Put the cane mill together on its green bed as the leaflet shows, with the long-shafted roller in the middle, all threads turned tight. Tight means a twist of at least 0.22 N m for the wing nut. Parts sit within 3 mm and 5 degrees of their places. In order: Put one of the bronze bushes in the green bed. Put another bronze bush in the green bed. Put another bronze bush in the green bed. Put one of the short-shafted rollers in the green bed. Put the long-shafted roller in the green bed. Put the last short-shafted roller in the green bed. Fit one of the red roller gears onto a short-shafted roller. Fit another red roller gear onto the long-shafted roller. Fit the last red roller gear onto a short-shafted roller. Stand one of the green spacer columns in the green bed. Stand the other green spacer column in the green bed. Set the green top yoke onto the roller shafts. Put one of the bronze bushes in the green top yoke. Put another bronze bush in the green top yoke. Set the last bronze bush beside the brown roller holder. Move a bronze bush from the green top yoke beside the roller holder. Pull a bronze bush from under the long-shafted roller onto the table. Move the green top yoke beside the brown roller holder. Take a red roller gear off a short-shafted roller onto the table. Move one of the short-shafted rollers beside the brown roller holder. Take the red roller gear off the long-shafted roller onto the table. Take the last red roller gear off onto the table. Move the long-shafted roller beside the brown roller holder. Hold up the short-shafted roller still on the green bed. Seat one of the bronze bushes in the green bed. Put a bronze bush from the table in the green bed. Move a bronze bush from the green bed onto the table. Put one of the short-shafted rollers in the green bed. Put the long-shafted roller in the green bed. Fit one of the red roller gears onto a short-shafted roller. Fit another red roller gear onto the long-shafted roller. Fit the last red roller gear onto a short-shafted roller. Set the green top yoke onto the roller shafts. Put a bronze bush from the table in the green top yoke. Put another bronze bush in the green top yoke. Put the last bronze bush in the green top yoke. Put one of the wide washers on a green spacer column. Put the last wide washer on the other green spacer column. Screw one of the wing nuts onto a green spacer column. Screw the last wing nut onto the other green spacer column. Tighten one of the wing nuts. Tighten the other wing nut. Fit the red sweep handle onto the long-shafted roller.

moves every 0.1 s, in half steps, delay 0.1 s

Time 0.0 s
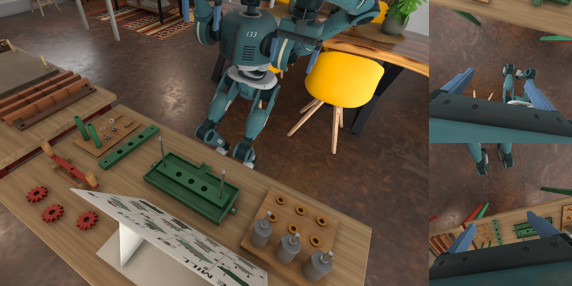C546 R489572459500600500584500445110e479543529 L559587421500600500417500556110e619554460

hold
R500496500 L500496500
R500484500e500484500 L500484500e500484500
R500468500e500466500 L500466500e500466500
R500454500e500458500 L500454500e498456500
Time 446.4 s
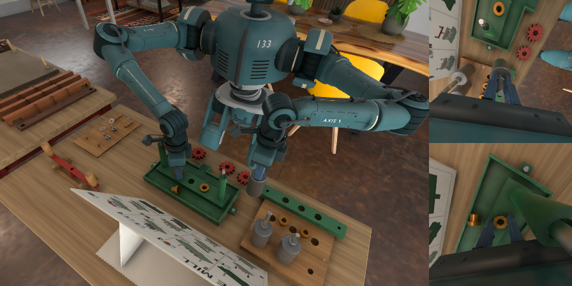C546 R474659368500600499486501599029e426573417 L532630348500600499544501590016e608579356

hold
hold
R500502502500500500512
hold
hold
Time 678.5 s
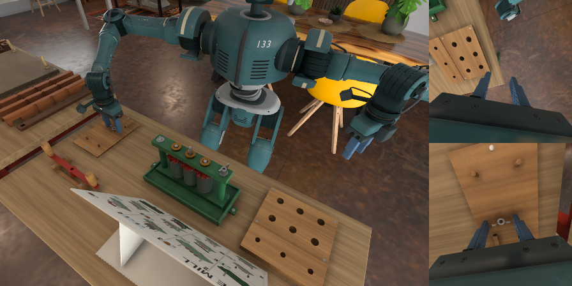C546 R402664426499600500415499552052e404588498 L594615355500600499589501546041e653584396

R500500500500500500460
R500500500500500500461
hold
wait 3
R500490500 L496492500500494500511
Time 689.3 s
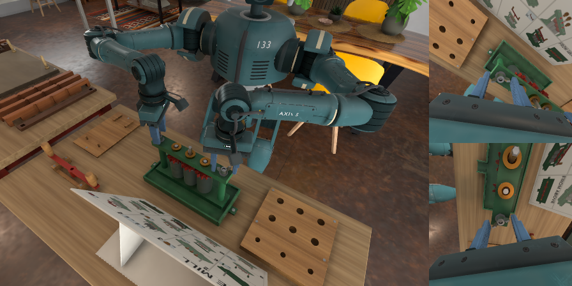C546 R460624376499600499493499400045e412581433 L508625346500600499400500506045e583574353

R502500500500484500460 L500500500500482500461
R500500502502498500490
R500500502502506500490 L500500500500506500500
R500500502500534500490 L500500500500534500500
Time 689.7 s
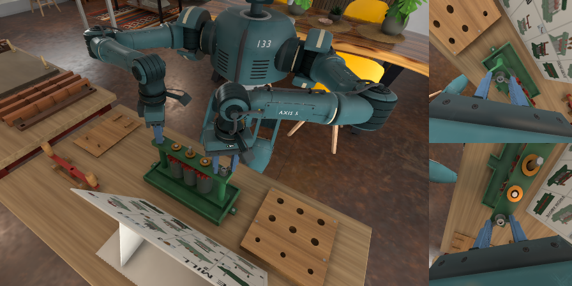C546 R460624376499600499514499401037e412581433 L508625346500600499401499485037e583574353

R500502502500566500500 L500500500500566500500
R500502502500594498500 L500500500498594500500e502502500
R500502502500610498500 L502500500498610500500
R500502502500618498500 L502502500498616500500
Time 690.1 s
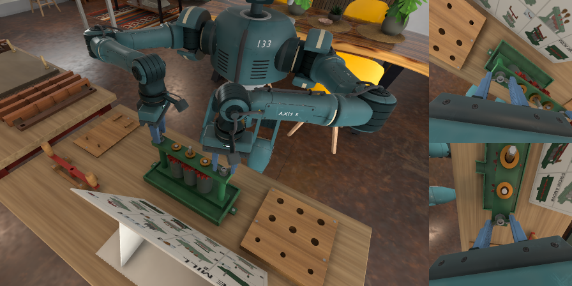C546 R460624376499600499471498404037e412581433 L507625346499600499404500528037e583575353

R500502502500620498500e500490502 L502502500498618498500e502504500
R500502502500620498500 L502502500498618498500
R500502502500620498500 L502502500498618498500
R500502502502620498500 L502502498496618498500
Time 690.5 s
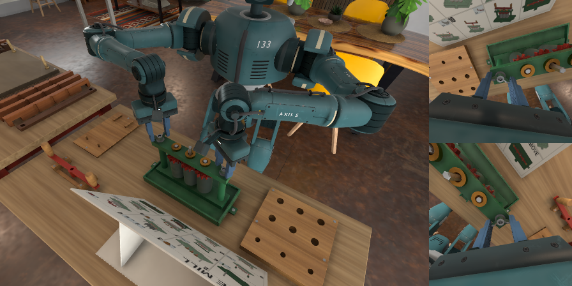C546 R460624376499600498408499460037e412579433 L507625347499600500460500592037e583576353

R500502502502620498500 L502502498496618498500e500500500
R502502502500620498500 L502502498496618498500
R502502502500620498500 L502502498496618500500
R502502502500620498500 L502502498496618500500
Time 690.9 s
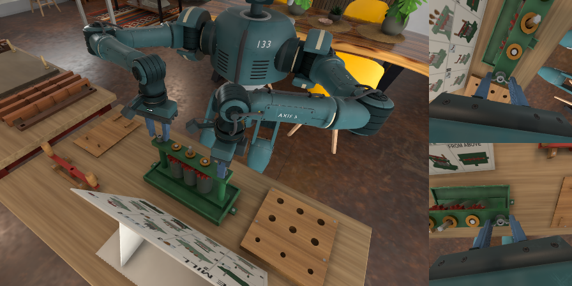C546 R460624376499600499411499545037e412578433 L507625347499600500545500589037e583577352

R502502502500616496500e498490504 L502502498496616500500e500504500
R502502502498604496500 L502502498496602500500
R502502502498586498500 L502502496496584502500
R502502502498550498500 L502502496498550502500
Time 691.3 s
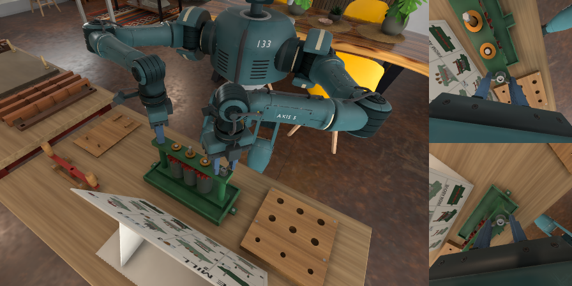C546 R460624376499600499473500596037e412576433 L507625347500600500596500527037e582579352

R502502502500518498500
R502502502500504500500
hold
hold
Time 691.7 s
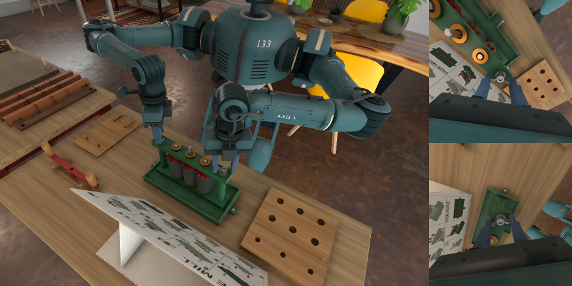C546 R460624376499600499495501600037e412576433 L508625347500600500600500505037e582579352

R500500500 L500500500500500500500
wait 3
R500500500500500500510 L500500500500500500510
R500500500500500500508 L500500500500500500508
hold
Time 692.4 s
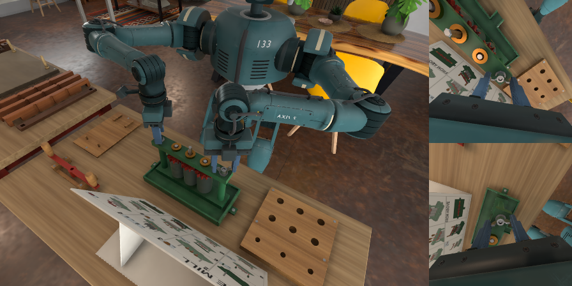C546 R460624376499600499495501600046e412576433 L508625347500600500600500504046e582579352

L500500500
R500500500500498500500 L500500500500498500500
R502500500500478500500 L500500498498476502500
R502502500500452500500 L500502498498446502500
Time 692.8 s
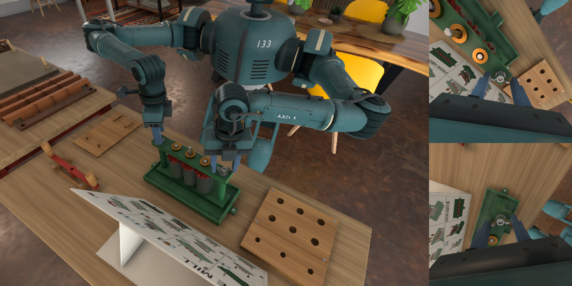C546 R460624376499600499493501600045e412576433 L508625347500600499600500507045e582579352

R500502500500422500500 L502502498500416500500
R500500500500398500500 L502500500502396500500e500496500
R500500502500386500500 L500500500502386502500
R500500502500384502500 L500500500500384502500e500494500
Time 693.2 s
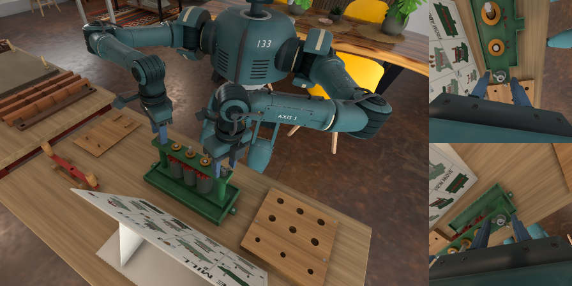C546 R461624376500600499435501576045e412577433 L508625346499600499575501567045e583579352

R500500500500382502500 L500500500502382500500
R500500500500382500500 L500500500502382500500e502488502
R500500500500382500500 L500500500502382500500
R500500500500382500500e500502500 L500498500500382500500
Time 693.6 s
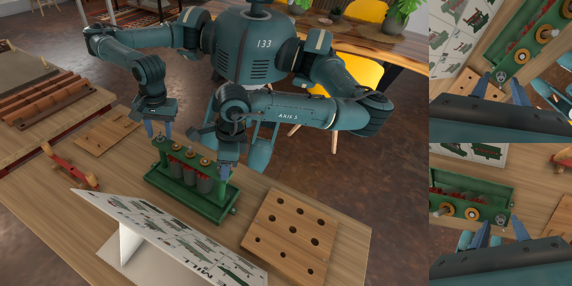C546 R461625376500600499400500500045e412579433 L508625346499600499497501600045e583578352

R500500500500382502500 L500498500500382502500
R500500500500382502500 L500500500502382502500
R500500500500382500500 L500500500502382502500
R500500500500384500500 L500500500502384500500e500490502
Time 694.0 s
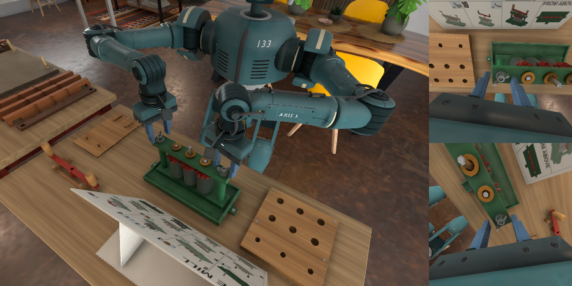C546 R461624376499600499437499422045e412580433 L508625346499600499420500561045e583577352

R500500500500400502500 L500500500502398500500
R500500500500422502460e500498500 L500500500500418500460
R500500498500456500460 L500500500500452500460
R500500500502484500460 L500500500500482500461
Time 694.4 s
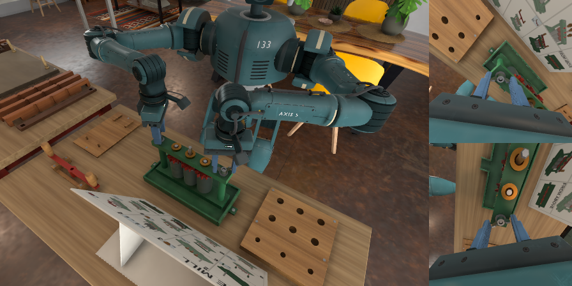C546 R460624376499600498499498400039e412581433 L508625346499600499400499497038e583575353

R500500502502496500490
R500500502500502500490 L500500500500502500500
R500500502500522500490 L500500500500524500500
R500500502500548498500 L500500500500552500500
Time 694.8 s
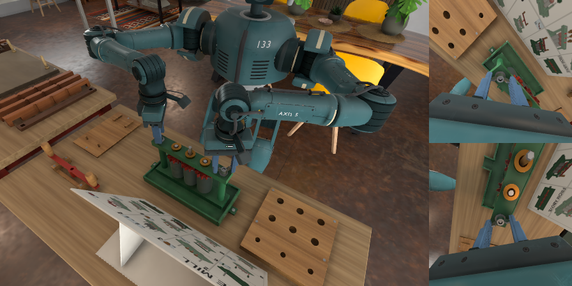C546 R460624376499600499500499400037e412581433 L508625346499600499400499496037e583575353

R500500502500580498500 L502500500500582500500
R500500502500606498500 L502500500498604500500
R500500502500618500500 L502500500498616498500e502500500
R500502502500620500500 L502500500498618498500
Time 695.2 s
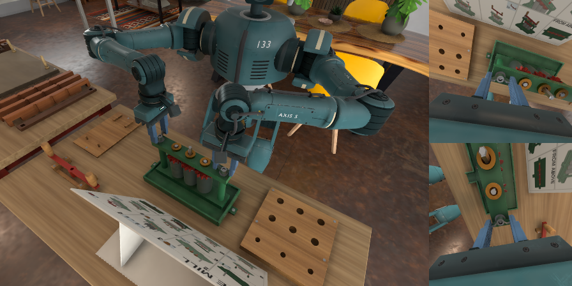C546 R460624376500600498441499419037e412581433 L507625347499600499418500557037e583577352

R500502502500620498500 L502500500498618498500
R500502502500620498500e500490502 L502500500498618498500
R500502502500620498500 L502502498496618498500
R500502502500620498500 L502502498496618500500e500500500
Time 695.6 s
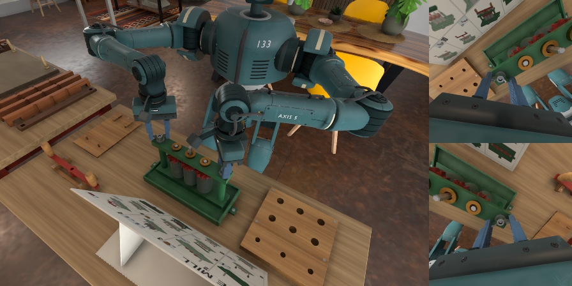C546 R460624376499600498400499494037e412579433 L507625347499600500492500600037e583578352

R502502502500620498500 L502502498496618500500
R502502502500620498500 L502502498496618500500
R502502502500620496500 L502502498496618500500
R502502502498618496500 L502502498494616500500e502500500
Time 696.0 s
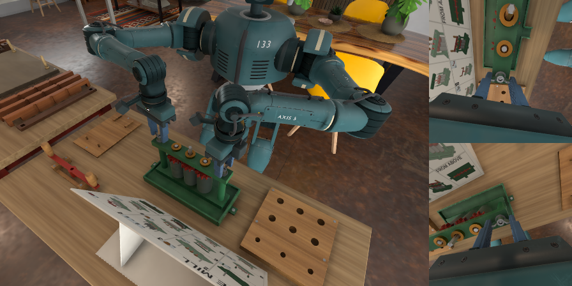C546 R460624376498600499432500573037e412578433 L507625347500600501572500570037e583579352

R502502502498602498500 L502502496496600500500
R502502502500580498510 L502502496496582502510
R502502502500546498508 L502502496498550502508
R500500500498518498500
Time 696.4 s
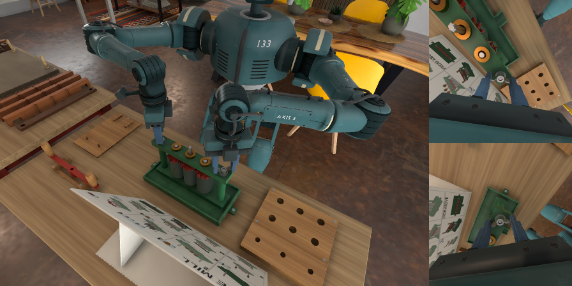C546 R461625376499600500492500600045e412577433 L508625346500600499600500509042e583580352

hold
R500500500 L498500502498498500500
R502500500500474500500 L500500502500472500500
R500500500500440502500e502496498 L500500500500440500500
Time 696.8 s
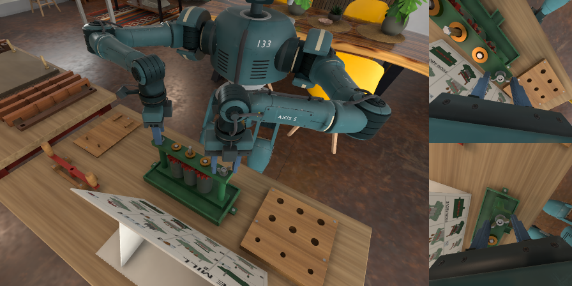C546 R460625376500600499493501600045e412577434 L508625346499600499600501508045e583580352

R500500500500412502500 L500500500500412500500e500494500
R500500500500392500500 L500498500500394502500
R500500500500384500500 L500500500502384502500e500494500
R500500498500382502500 L500502500502382500500
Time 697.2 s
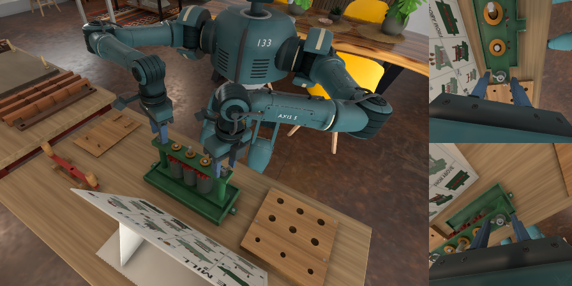C546 R460625377500600499431501572045e412577433 L508625347499600498572502569045e583579352

R500500498500382502500 L500500500502382500500
R500500500500382500500 L500498500502382502500e502490502
R500500500500382500500 L500498500502382502500
R500498500500382502500e500500500 L500498500500382500500
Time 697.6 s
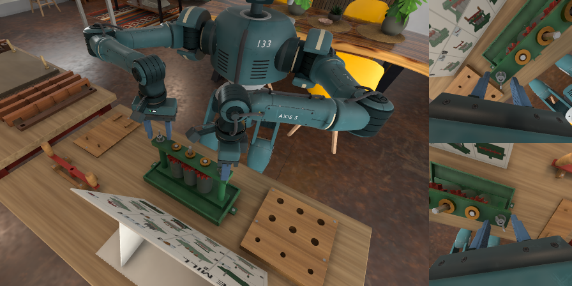C546 R461625376500600499400500493045e412579433 L508625346499600499492501600045e583578352

R500498500500382502500 L500498500502382500500
R500500500500382500500 L500500500502382500500
R500502500502382500500 L500502500502382500500
R500500500500384502500 L500500500500384500500e498494500
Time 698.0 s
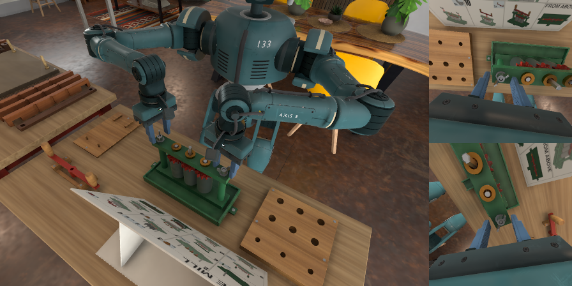C546 R461624376500600499442499419045e412580433 L508625346500600499418500558045e583577352

R500500500500394502500 L500500500500394500500
R500500500500412500460 L500500500500412502460e504488502
R500502500500444500460 L500502500500444502460
R500500500500478500460 L500498500500478500460
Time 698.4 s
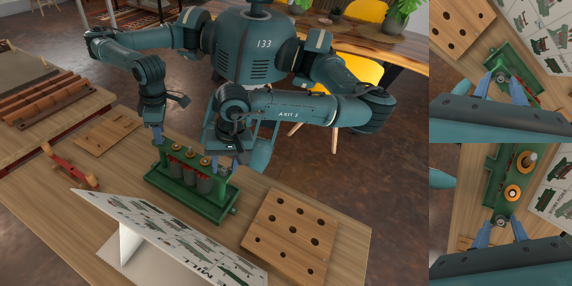C546 R461625376500600499510499401038e412581433 L508625347499600499401499490038e583575353

hold
R500500500500504500500 L500498500500502500500
R500500500500528500500 L500498500500528500500
R500500500500560500500 L500498500500560500500
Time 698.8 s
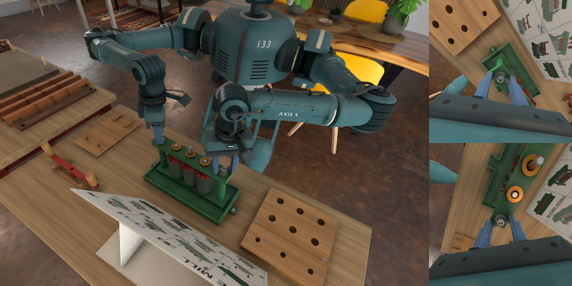C546 R461625376500600499511499401037e412582433 L508625347499600499401499488037e583575353

R500500502500588500500 L502498500500588500500
R500500502500608500500e500488502 L502500500498608498500
R500500502500616498500 L502500500498616498500
R500500502500618498500 L502500498498618498500e502500500
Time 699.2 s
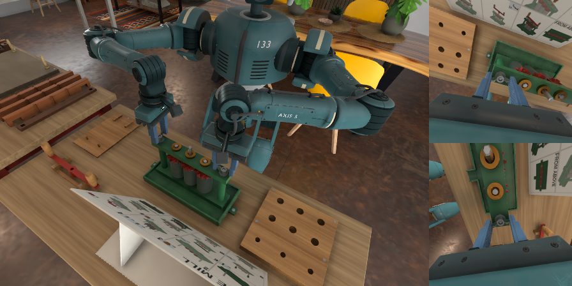C546 R461625376499600499446499416037e412580433 L507625347499600499416500554037e583577352

R500500502500618500500 L502500498498618498500
R500500502500618500500 L502500498498618498500
R500500502500618498500 L502500498496618498500
R500500502500618498500 L502500498496618500500e500500500
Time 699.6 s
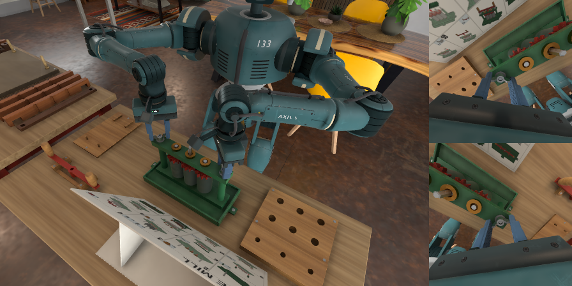C546 R460625376499600499401499488037e412579433 L507625347499600500488500599037e583578352

R502500502500618498500 L502500498496618500500
R502500502500618498500 L502500498496618500500
R502500502500618498500e498490504 L502500498494618500500
R502500502498618498500 L502500498494616500500
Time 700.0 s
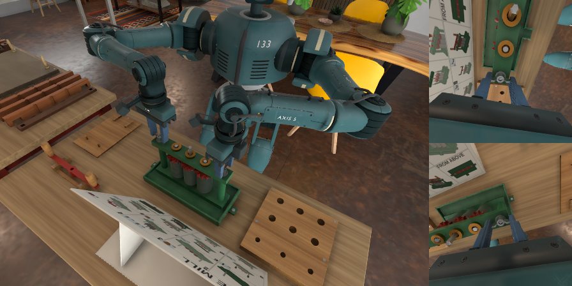C546 R460625376499600499428500569037e412579433 L507625347500600501569500572037e583579352

R502500502498606498500 L502500498496604500500e500500500
R502500502498588498500 L502500498496588502500
R502500502498554498500 L502500498498556502500
R502500502498522498500 L502500498498522502500
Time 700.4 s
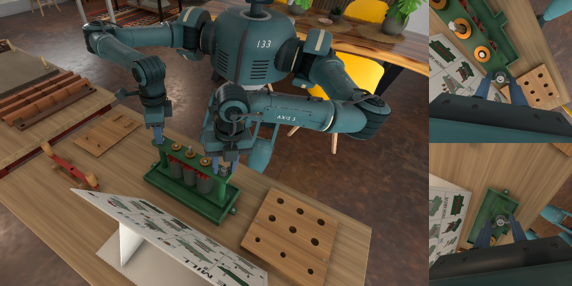C546 R460625376499600500491500600037e412577433 L508625347500600499600500510037e583580352

hold
hold
R500500500500500500500 L500500500500500500500
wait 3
R502500500500500500510 L502500500500500500510
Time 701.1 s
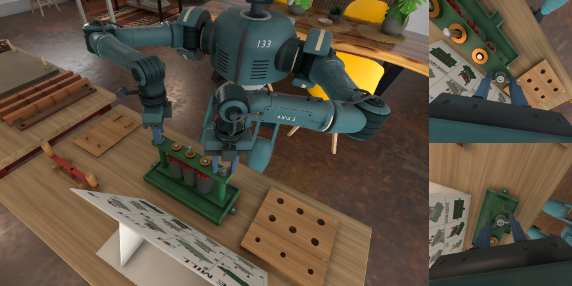C546 R460625376499600500496500600037e412577433 L507625347500600499600500505037e582580352

R500500500500500500508 L502500500500500500508
hold
R500500500
hold
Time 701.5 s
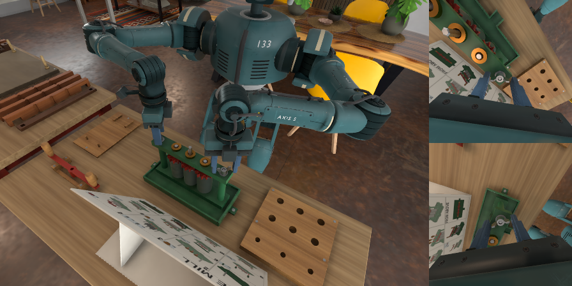C546 R460625376499600500496500600045e412577433 L508625347500600499600500505045e583580352

R502500500498478500500 L498500500500478502500
R502500500498444500500 L500500498500442502500
R500500502500416500500 L500500498500412500500
R500500502500396500500 L500500498500394500500e498496500
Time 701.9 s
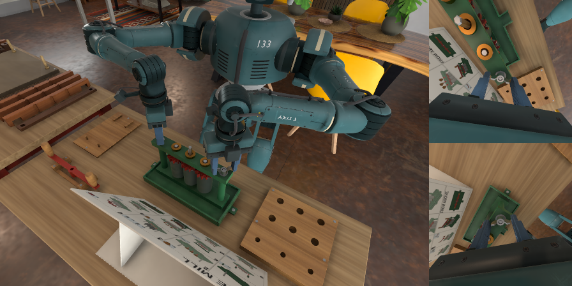C546 R461625376499600499469501595045e412577433 L508625347499600499595501532045e583580352

R500500500500386500500 L500500500500386500500
R500500500500382502500 L500500500502382500500e500494500
R500500500500382502500 L500500500502382502500
R500500500500382500500 L500500500502382502500
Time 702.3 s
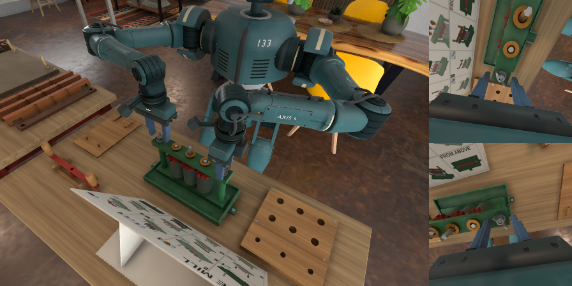C546 R460625376499600499409500540045e412579433 L508625346499600499538501593045e583580352

R500500500500382500500 L500500500502382500500e502490502
R500500498500382502500 L500500500502382500500
R500500500500382502500e502498498 L500498500500384500500
R502498500500382500500 L500498500500384500500
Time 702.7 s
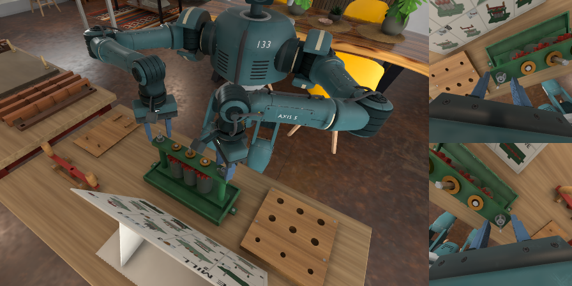C546 R460625376499600499411499455045e412581433 L508625346499600499453501588045e583578352

R500500500500382500500 L500500500502382502500
R500500500502382502500 L500500500502382502500
R500500500500392502500 L500500500502390500500e498494500
R500500500500408500460 L500500500502404500460
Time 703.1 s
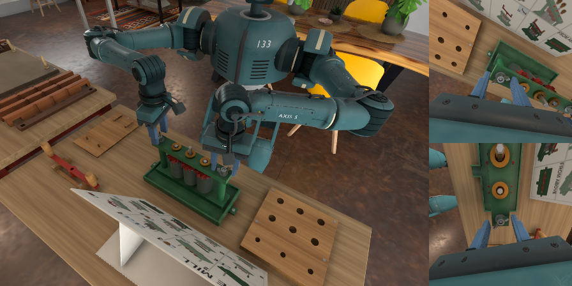C546 R461624376499600499477499403045e412581433 L508625346499600499402500521045e583578352

R498500500500438500460 L500500500500434500460
R500500500500472500460 L500500500500472500460
R502500502500492500462 L500500500500494500462
hold
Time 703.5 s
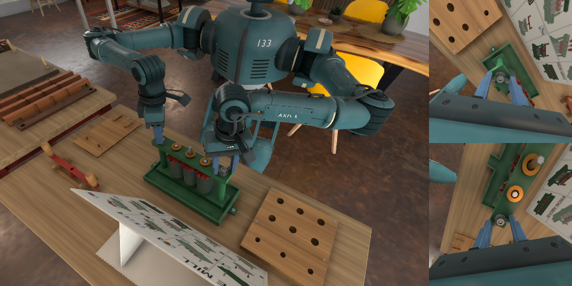C546 R460625376500600498515499401037e412581433 L508625346500600499402499482037e583577352

R502500502500522500500 L500500500500522500500
R502500502500554500500 L500500500498556500500
R502500502500586500500 L500500500498588500500e500502500
R502500502500606498500 L502500500498606500500
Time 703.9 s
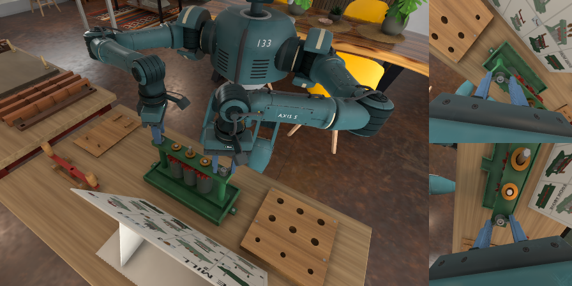C546 R460625376499600499489499401037e412581433 L507625346499600499400500510037e583577352

R502500502500616498500 L502500500498614500500e500500500
R502500502500620498500 L502500500498618498500
R500500502500620498500e500490502 L502500500498618498500
R500500502500620498500 L502500500498618498500
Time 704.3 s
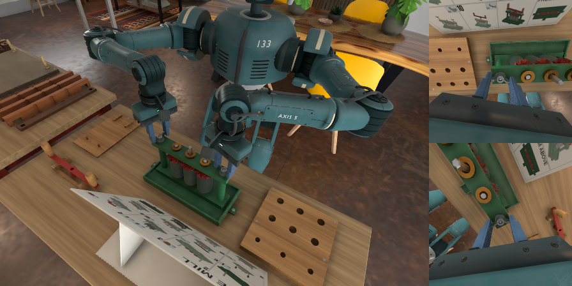C546 R460625376499600499418499442037e412581433 L507625346499600499442500581037e583578352

R500502502500620498500 L504502500496618498500e502502500
R502502502500620498500 L504502498496618498500
R502502502500620498500 L504502498496618498500
R502502502500618498500 L504502498496618498500e500502500
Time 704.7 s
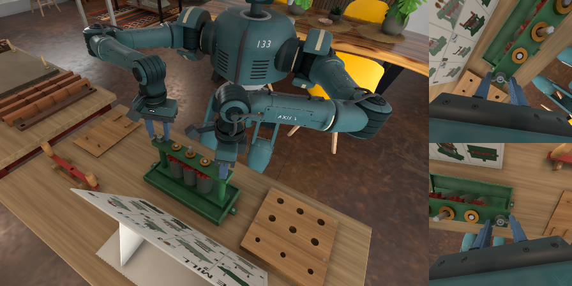C546 R460625376499600498404499527037e412579433 L507625347499600500526500597037e583579352

R502502502500618496500 L504502498496618500500
R502502502500620496500e500490502 L504502496496618500500
R500502502500610498500 L502502496496610500500
R500502502498594498510 L502502496496596500510
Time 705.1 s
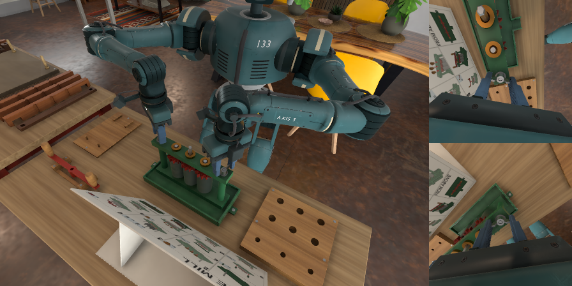C546 R460625376499600499459500591037e412578433 L507625347500600501591500542037e583580352

R500502502498564498508 L502502496496564502508
R500500500 L500500500498528502500
R502500498500484500500 L500498500498486500500e500494500
R502500498500448500500 L500500500500448500500
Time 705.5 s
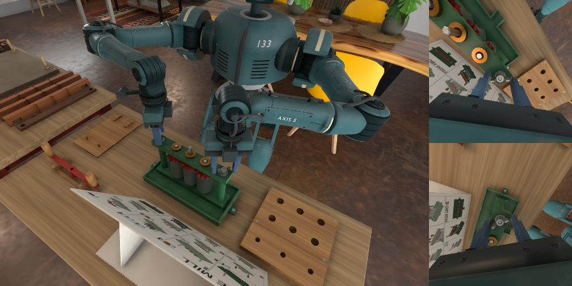C546 R460625376499600499494501600045e412577434 L508626347499600499600501507045e583581352

R500500500500416500500 L500500500500416502500
R498500500500396500500 L500500500500394502500e500496500
R500498500500386502500 L500500500500386500500
R500500500500382502500 L500500500502384500500e500488502
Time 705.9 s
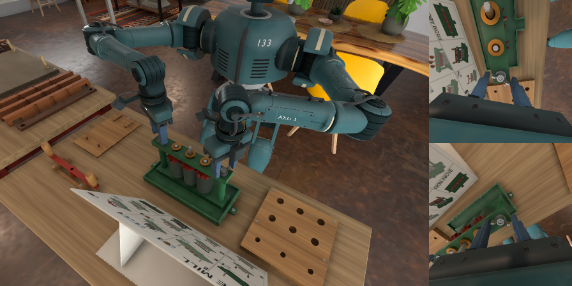C546 R460625376500600499435501576045e412578433 L508625347499600499575502566045e583580352

R500500500500380500500e500508500 L500500500502382500500
R500498500500382500500 L500498500502380500500
R500498500500382502500 L498498500502382502500
R500502500500382502500 L500502500502382502500
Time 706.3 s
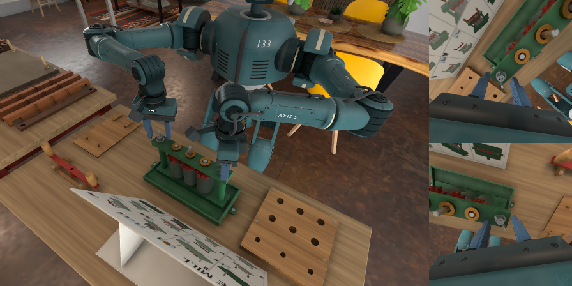C546 R460625376500600499400500497045e412580433 L508625347500600499496501600045e583578352

R500500500500382500500 L500500500502382500500
R500500500500382500500 L500500500500382500500
R500500500500384502500e500498498 L500500500500384500500e502492502
R500500500500382502500 L500500500502382502500
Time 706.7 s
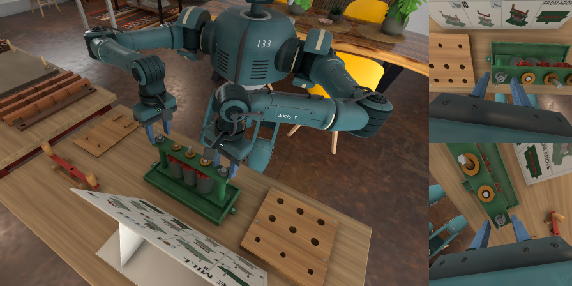C546 R460625376500600499447499415045e412581433 L508625346500600498415500552045e583578352

R500500500500392502500 L500500500502390502500
R500500500502408500460 L500500500502406500460
R500500500502436500460 L500500500500438500460
R500500500500472500461 L500500500500474500460
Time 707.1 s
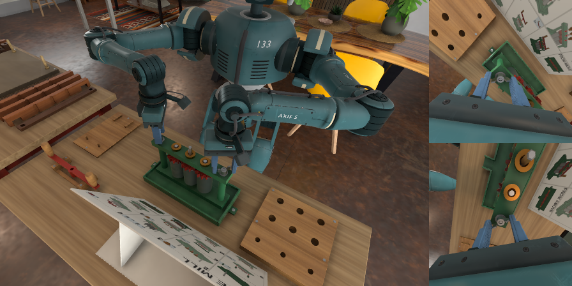C546 R460625376500600499508499400037e412582433 L508625346499600499400499491037e583578352

L500500500500494500500
hold
R500500500500522500500 L500500500500522500500e500496500
R500500500500554500500 L500500500500554500500
